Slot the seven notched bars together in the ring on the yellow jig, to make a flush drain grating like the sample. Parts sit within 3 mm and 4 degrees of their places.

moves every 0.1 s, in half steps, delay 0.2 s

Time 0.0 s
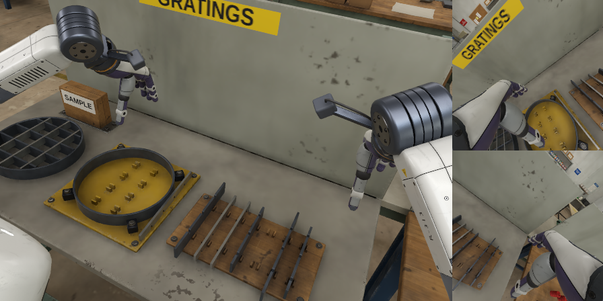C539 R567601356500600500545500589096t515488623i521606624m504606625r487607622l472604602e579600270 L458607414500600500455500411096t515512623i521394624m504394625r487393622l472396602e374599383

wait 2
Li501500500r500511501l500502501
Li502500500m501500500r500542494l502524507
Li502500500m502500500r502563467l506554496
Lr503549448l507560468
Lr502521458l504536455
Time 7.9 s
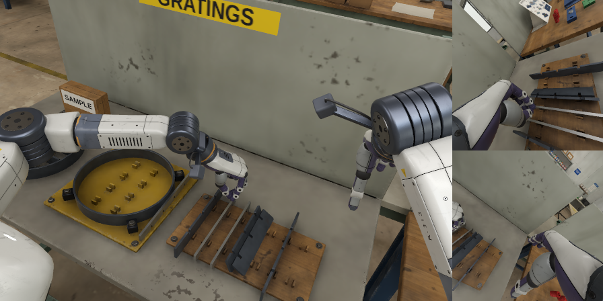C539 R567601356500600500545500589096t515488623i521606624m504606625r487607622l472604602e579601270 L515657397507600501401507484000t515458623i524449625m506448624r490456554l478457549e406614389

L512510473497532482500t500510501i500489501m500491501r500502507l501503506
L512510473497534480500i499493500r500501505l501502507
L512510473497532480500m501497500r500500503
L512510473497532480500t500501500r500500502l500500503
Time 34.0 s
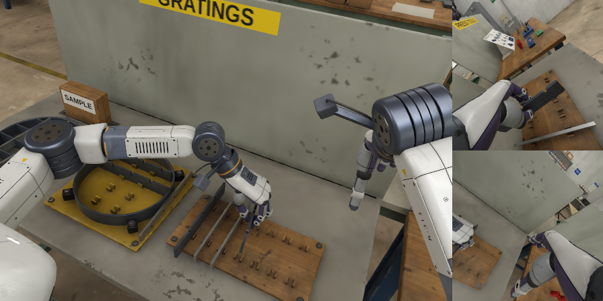C539 R567601356500600500545500589096t515488623i521606624m504606625r487607622l472604602e579601270 L522658382507600499403507523001t516459623i524443625m507443625r490457556l478458551e411616388

L407498526500462498500e400482500
L407498526500462498500e403484494
L407498526502460498500e405486488
L407496526502460500500e411488483
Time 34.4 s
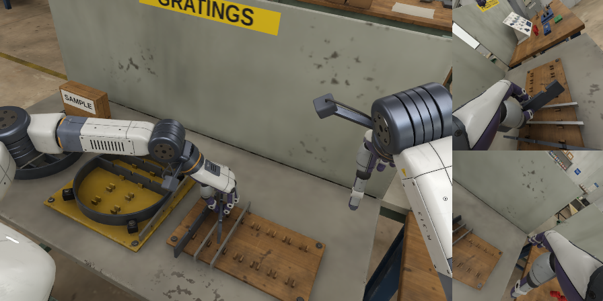C539 R567601356500600500545500589096t515488623i521606624m504606625r487607622l472604602e579601270 L503658387509600502400509497001t516459623i524443625m507443625r490457556l478458551e390612389

L407498526500462500500e413492479
L407498526500462498500e412498475
L407498526502460498500e414500471
L409496526502462498500
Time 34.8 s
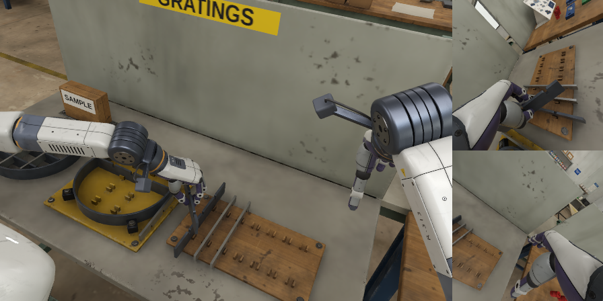C539 R567601356500600500545500589096t515488623i521606624m504606625r487607622l472604602e579601270 L484658393509599505405510470001t516459623i524443625m507443625r490457556l478458551e371611384

L407498526502462500500
L407498526500462500500
L409498526500462500500t501485494i498509496m499510495
L409498526502460498500
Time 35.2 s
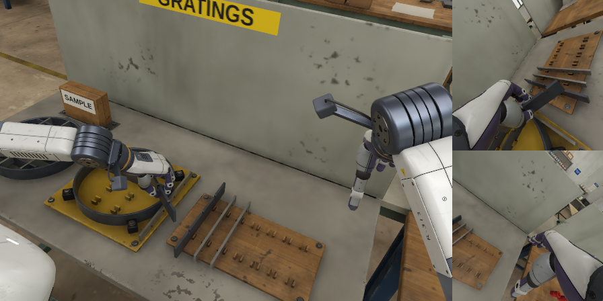C539 R567601356500600500545500589096t515488623i521606624m504606625r487607622l472604602e579601271 L465658398509599509417512445001t516459623i524443625m507443625r490457556l478458551e355613377

L409500526502460498500e439514458
L409504526502462500500e441510455
L415516523502464500500
L425530521500464500500
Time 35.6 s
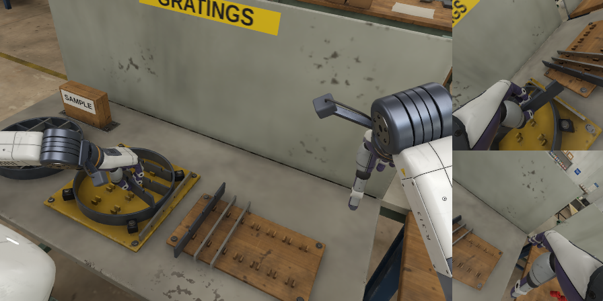C539 R567601356500600500545500589096t515488623i521606624m504606625r487607622l472604602e579601270 L446658404508599512436514424001t516459623i523443625m507444624r490457556l478458551e342616368

L451540513500474500500
L474538508500484500500
L494524500
hold
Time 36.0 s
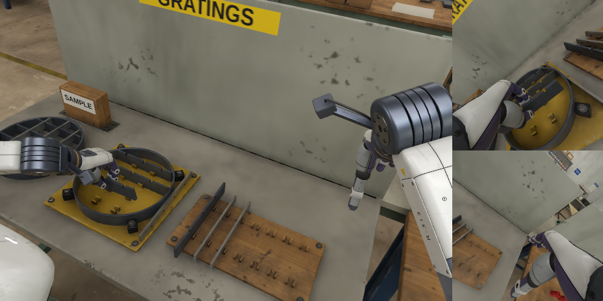C539 R567601356500600500545500589096t515488623i521606624m504606625r487607622l472604602e579601270 L433665407506599513453515413001t516459623i523443625m507444624r490457556l478458551e336620363

hold
hold
hold
L502504502499502512500
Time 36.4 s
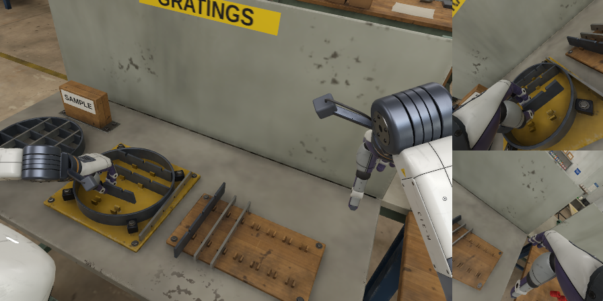C539 R567601356500600500545500589096t515488623i521606624m504606625r487607622l472604602e579601270 L433667407506599514455515412001t516459623i523443624m507444624r490457556l478458551e337621363

L504512502497504522500
L506524500497504520500
L502532496
L495532490
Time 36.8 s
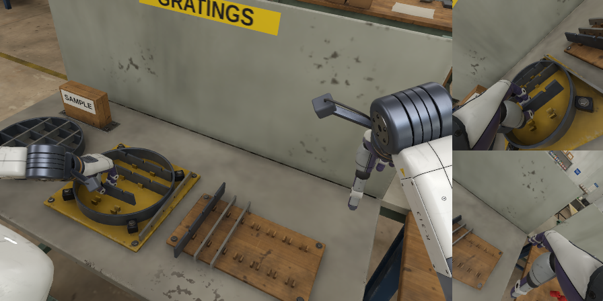C539 R567601356500600500545500589096t515488623i521606624m504606625r487607622l472604602e579601270 L433669407497599512452509413001t516459623i523443624m507444624r490457556l478458551e341619367

L491528487
L493524490
L498522494
L500520498
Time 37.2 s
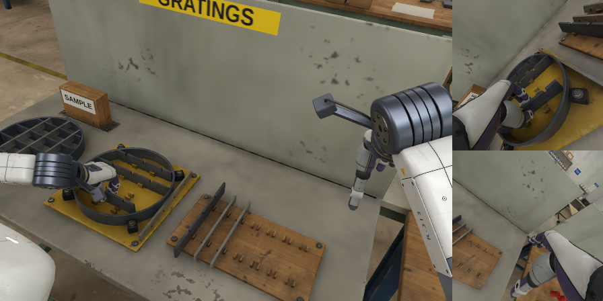C539 R567601356500600500545500589096t515488623i521606624m504606625r487607622l472604602e579601270 L432675406495599512452508413001t516459623i523443624m507444624r490457556l478458551e340622367

L500518500
L500510500
hold
hold
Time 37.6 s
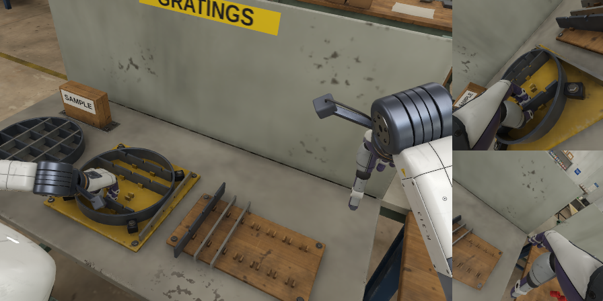C539 R567601356500600500545500589096t515488623i521606624m504606625r487607622l472604602e579601270 L432680405495599512452508413001t516459623i523443624m507444624r490457556l478458551e340623367

hold
Lt501492497i499504499m499504498
Lt501500500i500500501m500501500
Lt500502500i500498500m500498500
Lt500504500i500496500m500496500
Lt500504500i500496499
Lt500504500i500498500m500497500r500500501
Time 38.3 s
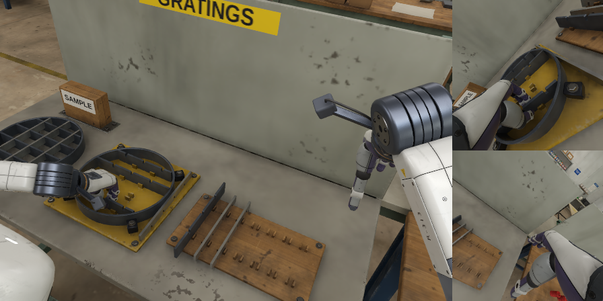C539 R567601356500600500545500589096t515488623i521606624m504606625r487607622l472604602e579601270 L432680405495599512452508413005t516461623i523441625m506442625r490457556l478458551e340623367

Lt499504501i500499500m500498500r500501502l500500503
L500488500t499504501i501499501r500502506l501502505
L500468500m500498501r500501504l501502506
L502450500500506500500t500502500i500499500r500503504e492480492
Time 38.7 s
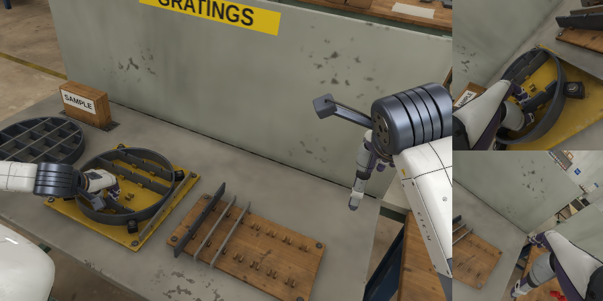C539 R567601356500600500545500589096t515488623i521606624m504606625r487607622l472604602e579601270 L432680405495599512452508413013t516467624i523438625m506438625r490458557l478458553e340622367

L504438500500514500500m500499500r500502503
L514436497498524500500t500501500i500499500r500501503l500500502
L530444496496532500500
L544458495496538498500r500500502
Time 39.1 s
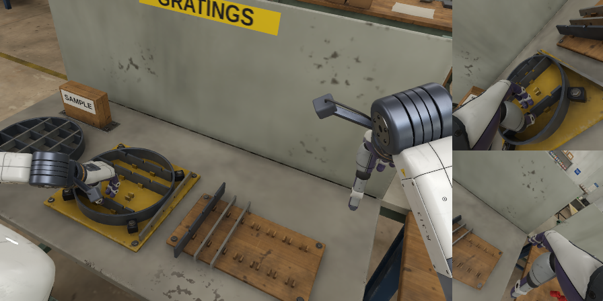C539 R567601356500600500545500589096t515488623i521606624m504606625r487607622l472604602e579601270 L433669405496599512446508416017t515469624i523437625m506437625r490461563l479460558e339619365

L554474495498538498500r500499502l500501501
L560484494498538500500
L564492492496540500500
L564498492496540500500
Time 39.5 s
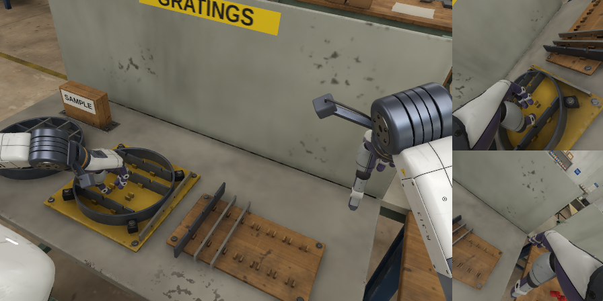C539 R567601356500600500545500589096t515488623i521606624m504606625r487607622l472604602e579601270 L442661404499599511427507432018t515469624i524437625m506437625r490460566l478461560e343616369

L564500492498540498500e540488528
L564500492498540498500
L564500492496538498500
L564502492496538500500
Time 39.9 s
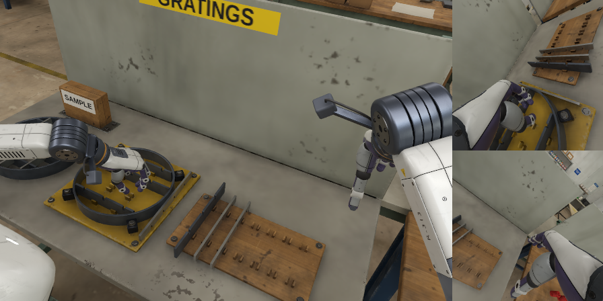C539 R567601356500600500545500589096t515488623i521606624m504606625r487607622l472604602e579601270 L455661403501600509410505456018t515469624i524437625m506437625r490460566l478461560e352614375

L564500492498538498500
L564500492498540498500
L564498492496540498500
L564500492496540500500
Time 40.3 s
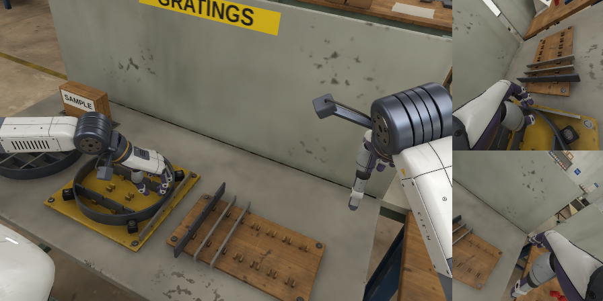C539 R567601356500600500545500589096t515488623i521606624m504606625r487607622l472604602e579601270 L468661401503600506402504481018t515469624i524437625m506437625r490460566l478461560e363614382

L564500492498538500500e570506524
L564502492498538500500e573508522
L564504492498540498500e577514519
L562512494496540498500
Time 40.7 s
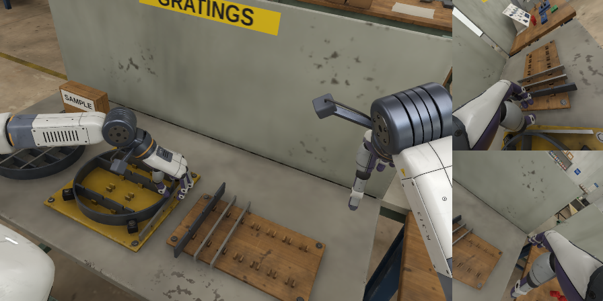C539 R567601356500600500545500589096t515488623i521606624m504606625r487607622l472604602e579601270 L481661399504600502400504509018t515469624i524437625m506437625r490460566l478461560e378616387

L558522494498538500500
L548530495498534500500
L532538496498526500500
L516532497498516500500
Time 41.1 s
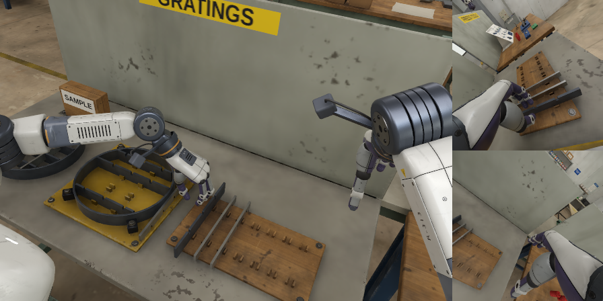C539 R567601356500600500545500589096t515488623i521606624m504606625r487607622l472604602e579601270 L494664398505600499407505536018t515469624i524437625m506437625r490460566l478461560e393621390

L506518500
hold
hold
hold
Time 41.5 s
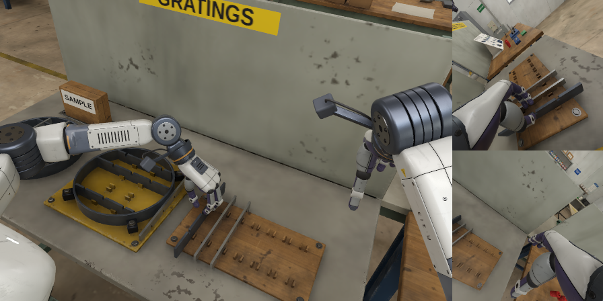C539 R567601356500600500545500589096t515488623i521606624m504606625r487607622l472604602e579601270 L497669398504600497411505545018t515469624i524437625m506437625r490460566l478461560e397624390

L500520500
L500540500
L500548500e500516500
L500540500t500496500i500505500m500504500
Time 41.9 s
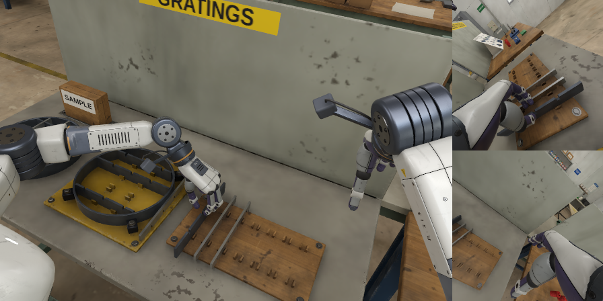C539 R567601356500600500545500589096t515488623i521606624m504606625r487607622l472604602e579601270 L497673397504600497411505545018t515469624i524437625m506437625r490460566l478461560e397627390

L500524500
L500512500i500505500m500505500
Lt500497500i500505500m500505500
Lt500497500i500505500m500505500
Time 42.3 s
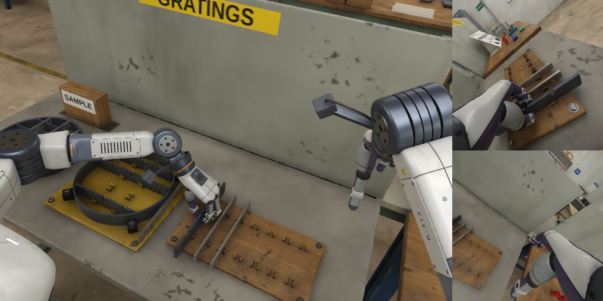C539 R567601356500600500545500589096t515488623i521606624m504606625r487607622l472604602e579601271 L497679398504600497411505545010t515466624i524442626m506441625r490460566l478461560e397628390

Lt500497500i500506500m500505500
Lt500496500i500500499m500499500
Lt500496499i499503499m500502499
Lt501487495i498507497m499506497r500500497l501500498
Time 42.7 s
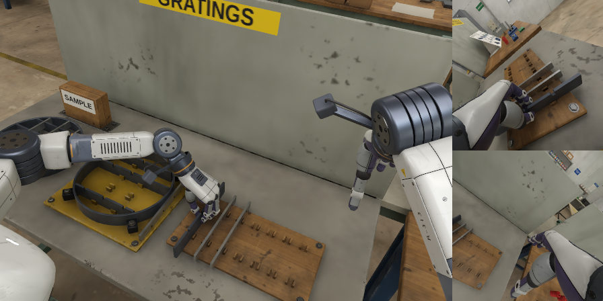C539 R567601356500600500545500589096t515488623i521606624m504606625r487607622l472604602e579601271 L497678397504600497411505545004t515464625i524446626m506445626r490460566l478461560e397628390

Lt502481492i497512495m499511495
Lt502480492i497512495m499510495r500500497l501499497
Lt502480492i497512495m499511495r500500497
L500488500r500500497l501500497
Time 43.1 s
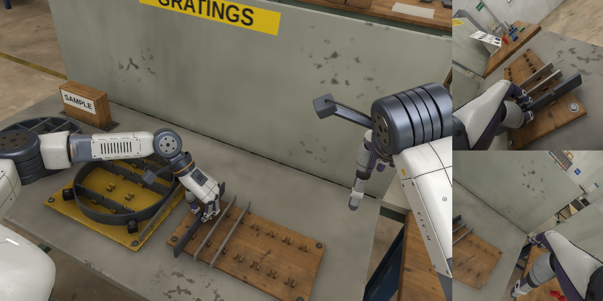C539 R567601356500600500545500589096t515488623i521606624m504606625r487607622l472604602e579601271 L497679397504600497411505545001t515462624i523446625m506446625r490460563l479461558e397628390

L500468500m500510495r500500497l500500498
L500442500r500500497l500500498
L500424500
L494420502502492500500r500499497l500499498e490456499
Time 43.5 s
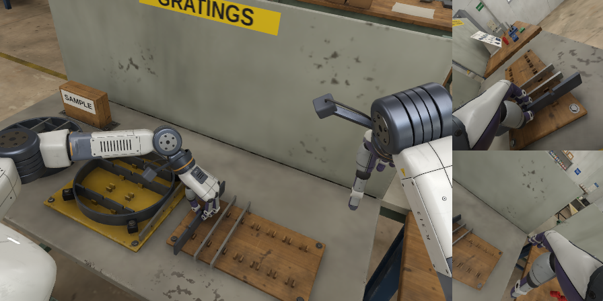C539 R567601356500600500545500589096t515488623i521606624m504606625r487607622l472604602e579601271 L497674398504600497411505545001t515462624i523446625m506446625r491460560l479460554e397626390

L484428505500478498500e470458498
L469446512500466498500e448462495
L457462517500462498500r499499499l500499498e435470492
L449476521500460500500e431474488
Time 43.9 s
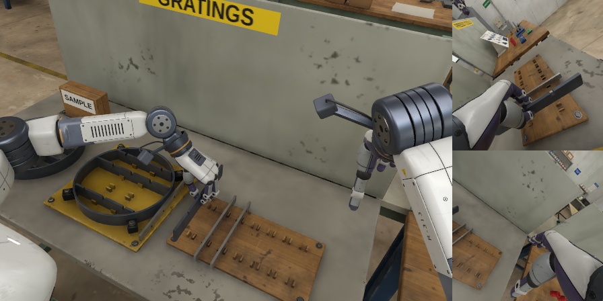C539 R567601356500600500545500589096t515488623i521606624m504606625r487607622l472604602e579601270 L494660399505600498406506533001t515462624i523446625m506446625r491459557l479459552e391619389

L447486521500462500500e433478486
L445490523500462500500r500498499
L445494523500462500500
L443496523500460500500
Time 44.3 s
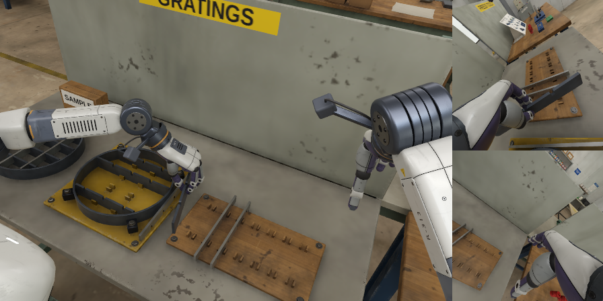C539 R567601356500600500545500589096t515488623i521606624m504606625r487607622l472604602e579601270 L484657403506600500400506506001t515462624i523446625m506446625r490458556l478458551e378614387

L445496523500460500500
L445496523500462500500
L445496523500462500500
L445498523500462500500e453488477
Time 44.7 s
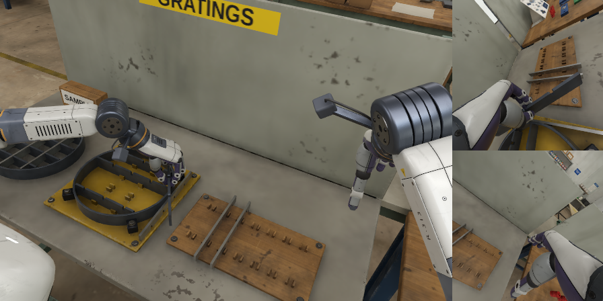C539 R567601356500600500545500589096t515488623i521606624m504606625r487607622l472604602e579601270 L472657408506600501403506478001t515462624i523446625m506446625r490457556l478458551e366613383

L445496523500462500500
L445496521500462500500
L445496521500460500500
L443496523502460500500
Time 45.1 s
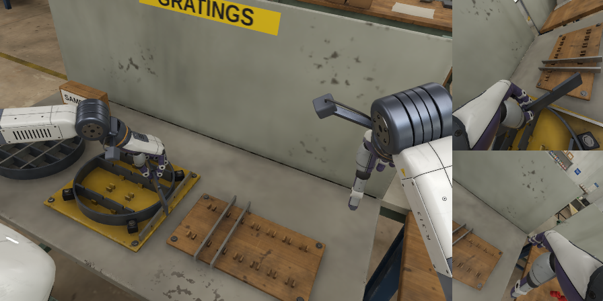C539 R567601356500600500545500589096t515488623i521606624m504606625r487607622l472604602e579601270 L461657413506600503412507453001t515462624i523446625m506446625r490457556l478458551e357611378

L445498523502462500500
L445500523500462500500
L445504523500462500500
L447512521500460500500t503479491i498510496m499510494
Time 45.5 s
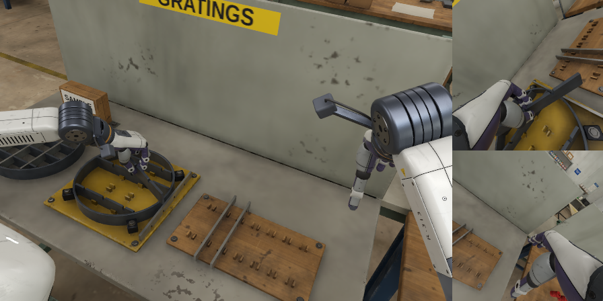C539 R567601356500600500545500589096t515488623i521606624m504606625r487607622l472604602e579601270 L450657418506600505428508431001t515462624i523446625m506446625r490457556l478458551e350613374

L451522521500460500500e481504487
L463530516500466500500e490504493
L477534509500476502500e496506498
L490530503500486502500e504508504
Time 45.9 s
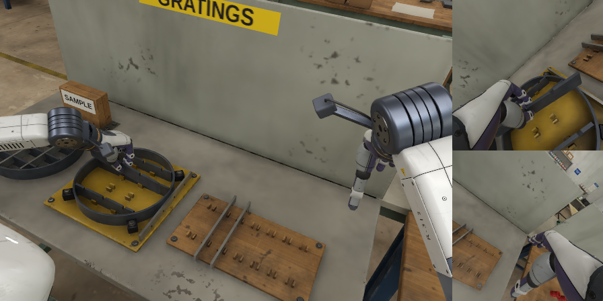C539 R567601356500600500545500589096t515488623i521606624m504606625r487607622l472604602e579601270 L440662422505600506449508414001t515462624i523446626m506446625r490457556l478458551e346614371

L496514500e502504502
L500502498500498500500
hold
hold
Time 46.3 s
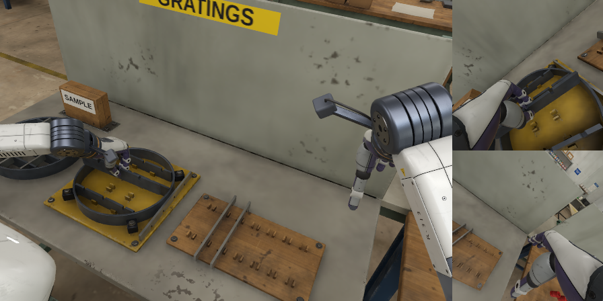C539 R567601356500600500545500589096t515488623i521606624m504606625r487607622l472604602e579601270 L438666423504600506455507411001t515461624i523446626m506446625r490457556l478458551e346615371

L500496500
hold
L500498500500502500500
L502504500498508500500
L502514498498508500500
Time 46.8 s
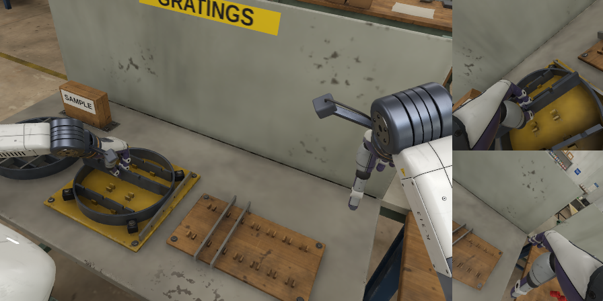C539 R567601356500600500545500589096t515488623i521606624m504606625r487607622l472604602e579601271 L438666423504600506455507411001t515461624i523446626m506446625r490457556l478458551e346615371

L500526496
L495532490500502500500t501480492i498511496
L491530483
L489526481
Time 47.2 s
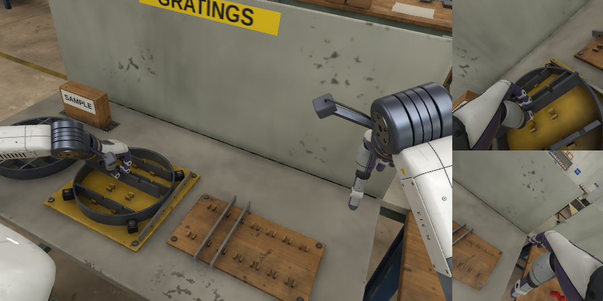C539 R567601356500600500545500589096t515488623i521606624m504606625r487607622l472604602e579601271 L439670422504600505452506413001t515461624i523446626m506446625r490457556l478458551e346617371

L493522486
L498520494
L500518500
L500516500
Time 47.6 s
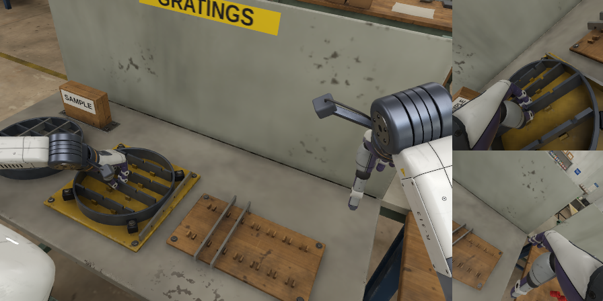C539 R567601356500600500545500589096t515488623i521606624m504606625r487607622l472604602e579601271 L437676420504600505451506413001t515462624i523446626m506446625r490457556l478458551e344619370

hold
hold
hold
hold
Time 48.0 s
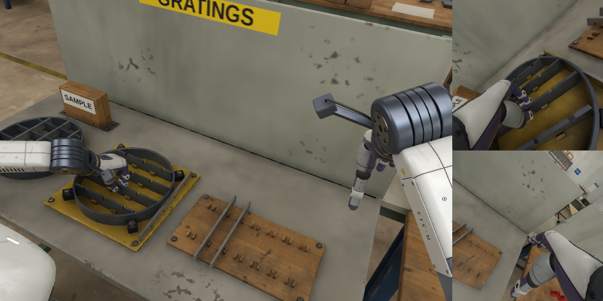C539 R567601356500600500545500589096t515488623i521606624m504606625r487607622l472604602e579601270 L437679420504600505451506413001t515462624i523446626m506446625r490457556l478458551e344620370

L500500498t501490497i499506498m499505498
Lt501500500i500501500m500501500
Lt500502500i500498500m500498500
L500500500t500504500i500496500m500496500
Lt500507499i501489500m500492499r500501502l500501501
